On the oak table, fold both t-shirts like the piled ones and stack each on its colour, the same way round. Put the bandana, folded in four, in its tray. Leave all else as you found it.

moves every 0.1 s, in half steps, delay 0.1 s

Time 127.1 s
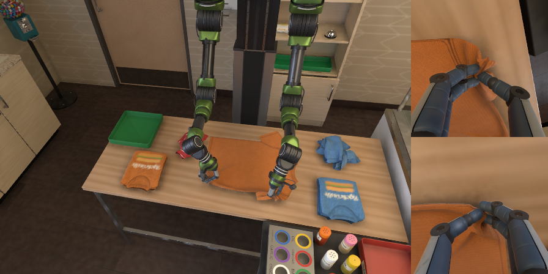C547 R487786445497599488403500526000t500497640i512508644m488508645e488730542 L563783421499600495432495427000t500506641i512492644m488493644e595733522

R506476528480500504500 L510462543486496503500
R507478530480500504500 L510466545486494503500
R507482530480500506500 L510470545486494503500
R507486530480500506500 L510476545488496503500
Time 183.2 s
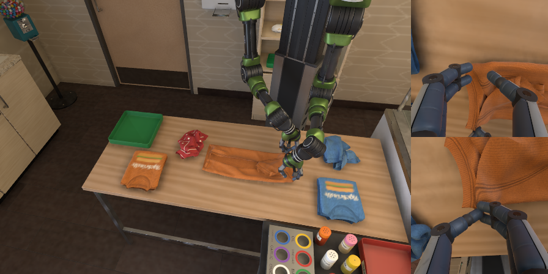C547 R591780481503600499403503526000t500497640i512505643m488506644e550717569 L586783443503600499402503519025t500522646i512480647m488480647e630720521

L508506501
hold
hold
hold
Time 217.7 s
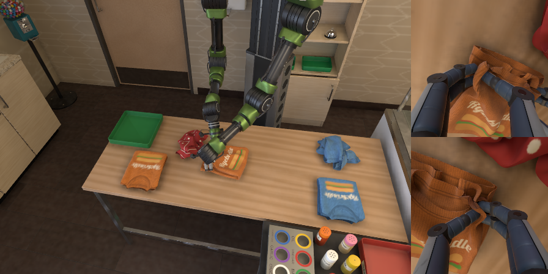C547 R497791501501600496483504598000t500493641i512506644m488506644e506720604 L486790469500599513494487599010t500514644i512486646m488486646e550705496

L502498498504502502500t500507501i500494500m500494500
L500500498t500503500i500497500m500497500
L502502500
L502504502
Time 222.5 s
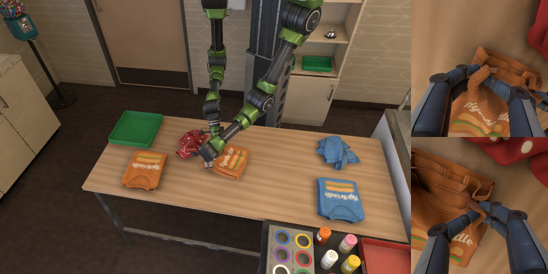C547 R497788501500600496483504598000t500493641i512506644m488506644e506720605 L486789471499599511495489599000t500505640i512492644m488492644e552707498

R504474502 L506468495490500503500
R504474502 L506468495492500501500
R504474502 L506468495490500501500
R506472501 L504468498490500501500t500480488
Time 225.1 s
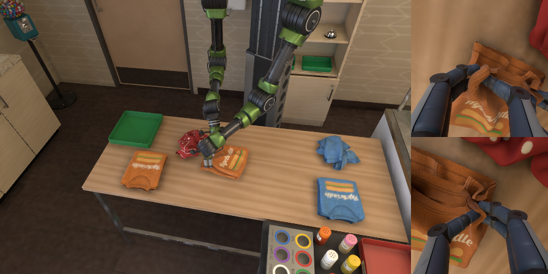C547 R497789501501600496483504598000t500493641i512506644m488506644e506720605 L486787470499600504495496600000t500505640i512493644m488492644e554708501

R498514500 L498512502
hold
hold
hold
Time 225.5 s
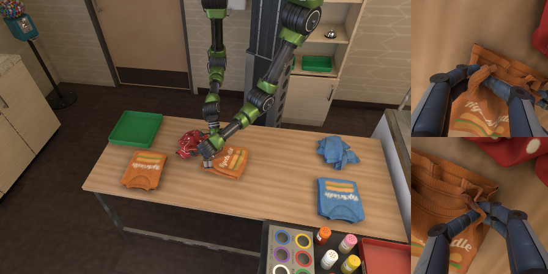C547 R497791501501600496483504598000t500493641i512506644m488506644e506720604 L485789470499600505495495600000t500505640i512493644m488492644e552707500

Lt500482490i500516492m500516492
L502498504t500485493i500514494m500514494
L502498504500500498500t500486493i500512494m500513494
L502498504500502498500t500491496i500508496m500509496
L500498504t500503502i500498500m500499500
L500498504500502500500t500512504i500492502m500492502
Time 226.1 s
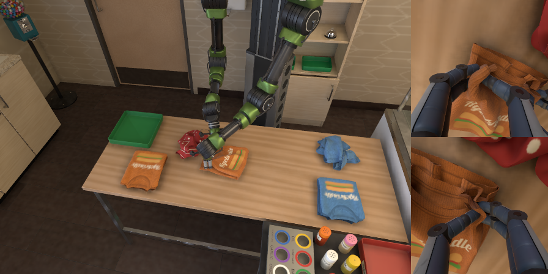C547 R497791501501600496483504598000t500493641i512506644m488506644e506720604 L486789470500600505496495600000t500505641i512492645m488492645e552707500

L503498506t500513504i500491502m500491502
L503498506500502500500t500515503i500489502m500489502
R502500502 L503496506t500506501i500495501m500494501
L503496506500502500500t500507500i500493500m500493500
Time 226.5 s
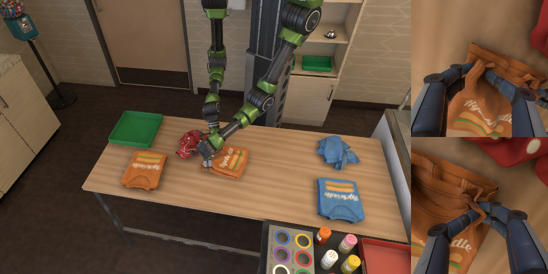C547 R497791501501600496483504598000t500493641i512506644m488506644e506720604 L486789471500600505497495600021t500520645i512481647m488482647e552707500

L503496506500502500500t500503500i500496500m500496500
L503496506t500507500i500492500m500492500
L503496506500502500500
hold
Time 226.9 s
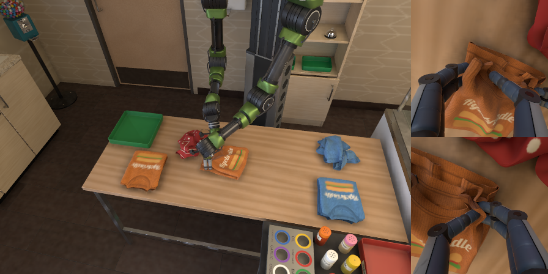C547 R497791501501600496483504598000t500493641i512506644m488506644e506720604 L486788472500600505498495600034t500526645i512475647m488475647e552708501

Lt500502500
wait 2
L505502506500502500500
L509506507498504500500
L509508509
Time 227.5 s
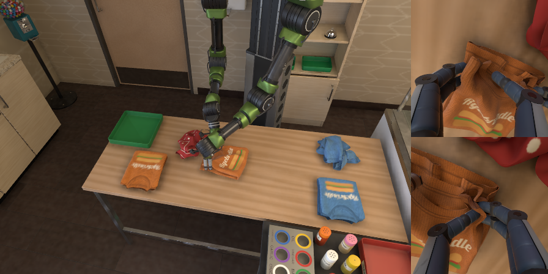C547 R497791501501600496483504598000t500493641i512506644m488506644e506720604 L486788472500600505498495600040t500529646i512472647m488472647e552708501

L509510507
L505510506
L502510504
L502510502
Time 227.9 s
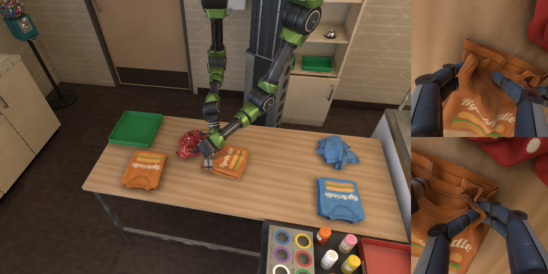C547 R497791501501600496483504598000t500493641i512506644m488506644e506720604 L487790473500600504500496600040t500529646i512472647m488472647e553709502

L502510502
L502512502
L502510502
L500508502
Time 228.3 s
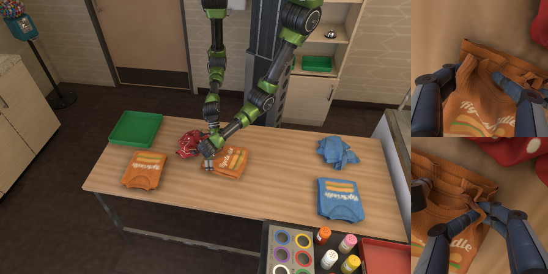C547 R497791501501600496483504598000t500493641i512506644m488506644e506720604 L487792473500600504500496600040t500529645i512472647m488472647e553708502

hold
L502504502
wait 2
L502504504t500497499i500503499m500502499
Lt500489497i500508498m500508498
L503504506t500478493i500516496m500516496
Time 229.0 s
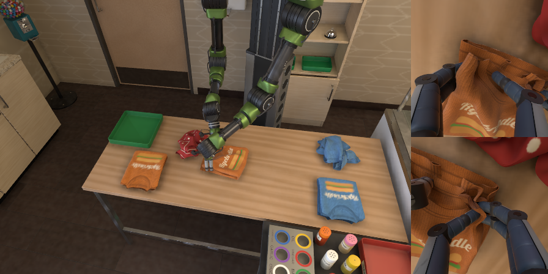C547 R497791501501600496483504598000t500493641i512506644m488506644e506720604 L487793473500600504500496600037t500528645i512473646m488473646e553708501

L503502508t500470487i500523492m500523492
Lt500476489i500521493m500521493
L501500506t500488496i500513497m500513497
L501498506t500494499i500508499m500507499
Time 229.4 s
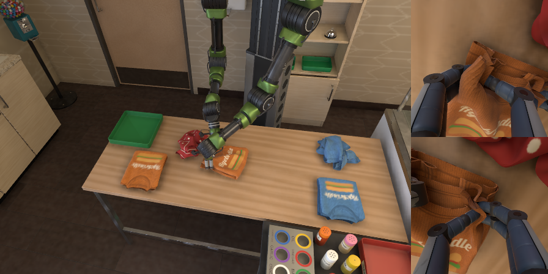C547 R497791501501600496483504598000t500493641i512506644m488506644e506720604 L487793474500600504500496600002t500507638i512488642m488488642e553708502

L501500506t500496500i500506499m500505500
L501500506t500497500i500504499m500504500
L501500506t500497500
L501500508i500505499
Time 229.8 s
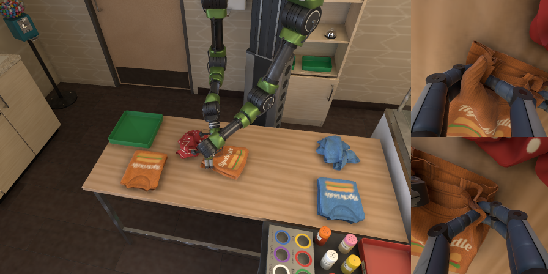C547 R497791501501600496483504598000t500493641i512506644m488506644e506720604 L487793474500600504500496600003t500509641i512489644m488489644e553709502

Lt500494498i500507498m500506498
L501502508t500489495i500511496m500510496
Lt500486493i500514495m500513495
L503502508t500480489i500519492m500518492
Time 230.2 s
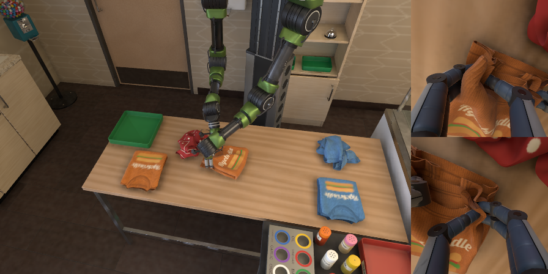C547 R497791501501600496483504598000t500493641i512506644m488506644e506720604 L487793475500600504500496600002t500508641i512489644m488489644e553709503

Lt500479488i500519491m500519491
L503502508i500519491
hold
L501502508
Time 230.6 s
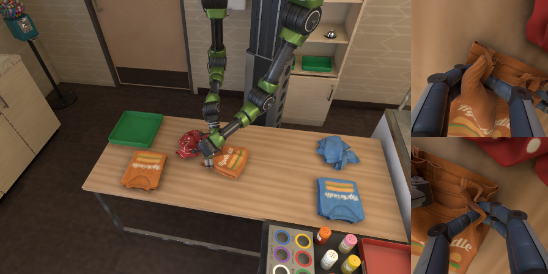C547 R497791501501600496483504598000t500493641i512506644m488506644e506720604 L487793476500600504500496600001t500508641i512490644m488490644e554709503

hold
Li500520491
L503502506
hold
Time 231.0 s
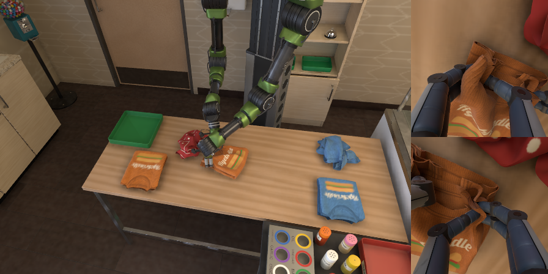C547 R497791501501600496483504598000t500493641i512506644m488506644e506720604 L487793476500600504500496600001t500508641i512490644m488490644e554709503

Lt500479488
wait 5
R502492502 L504492500
R502484502 L504484500498500502500
R504478502 L506476497
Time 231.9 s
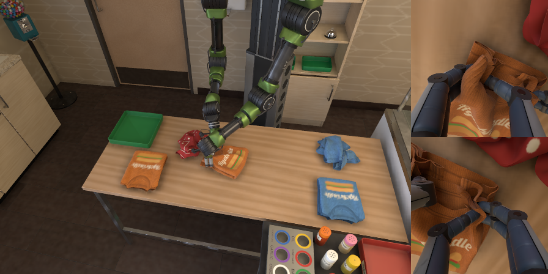C547 R497791501501600496483504598000t500493641i512506644m488506644e506720604 L487792477500600504500496600001t500508641i512490645m488490644e554709504

R504474502 L504470496
R504474502 L504468496498500502500
R504472502 L504468496
R504474504 L504470496498502502500
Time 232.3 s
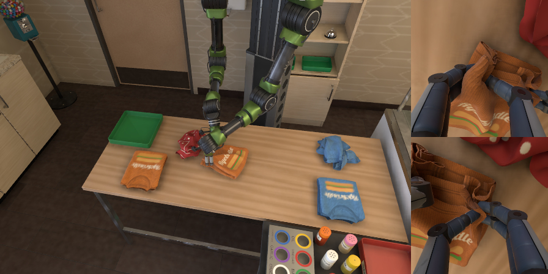C547 R497787501500600496483504598000t500493641i512505644m488506644e506720605 L488788476499600503500497600000t500508641i512490645m488490644e556711505

R504474502 L504468496
R504474502 L504468496496500502500
R504472502 L504468496
R506472501 L504468496496500502500
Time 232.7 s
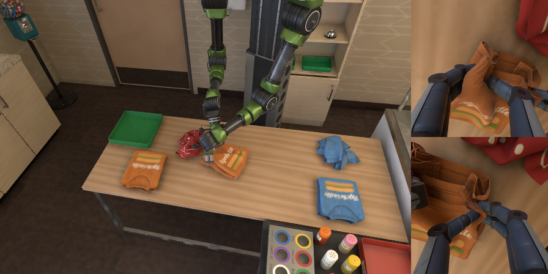C547 R498783501501600496483504598000t500493641i512505644m488506644e506720606 L488783475498600502500498600000t500508641i512490645m488491644e558712506

R506474501 L504470496
R504482502 L504478498
hold
hold
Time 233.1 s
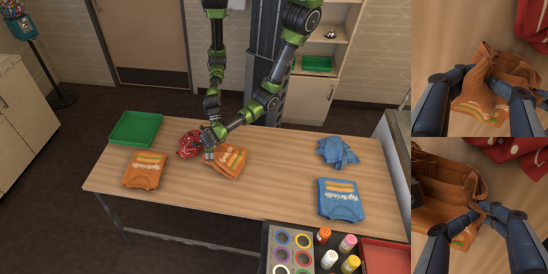C547 R498780501500600496483504598000t500493641i512505644m488506644e506720606 L488779474497600501500499600000t500508641i512490645m488491644e559712507

hold
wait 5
R504486502494498505500 L506486499494498503500
R506474499489494509500 L512476497488494505500
R510464499483492514500 L516464495485492507500
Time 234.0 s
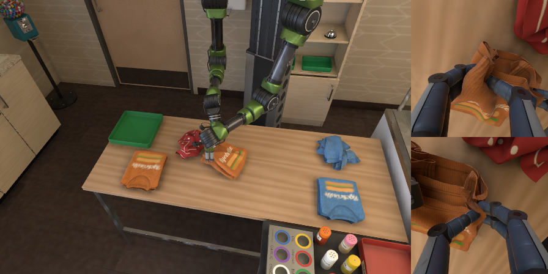C547 R498778501500600494482505598000t500493641i512505644m488505644e506720608 L489778474497600500500500600000t500508641i512490645m488491644e561713508

R510460497481490516500 L518460494483490510500
R510460497481490516500 L517458490483490510500
R509458493481490516500 L519458490483488512500
R509458493481488516500 L519456488483488512500m500519491
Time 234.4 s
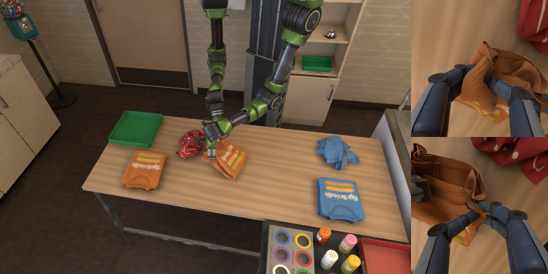C547 R499772500492598485477513596000t500493641i512505644m488505644e506719612 L491772472492599490494509599000t500508641i512490645m488490644e567716512

R507456491481488516500 L521454486485486513500
R507452489483486518500 L523452486485486513500
R507448489483486518500 L525448484485484513500t500479488i500520490
R509446487484484520500 L526444482487484515500
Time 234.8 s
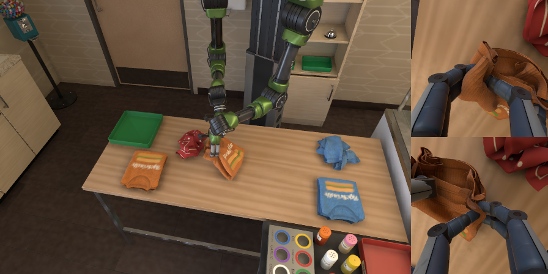C547 R500766498486596476470519593000t500493641i512505644m488505644e506719615 L494766470487598482487516598000t500507641i512490645m488491644e572717515

R509442485482484520500 L530442479487484517500
R506440481482482522500 L532440477488482521500
R506438479484482522500 L532438475490482521500
R506438477486480523500 L532438475490480523500
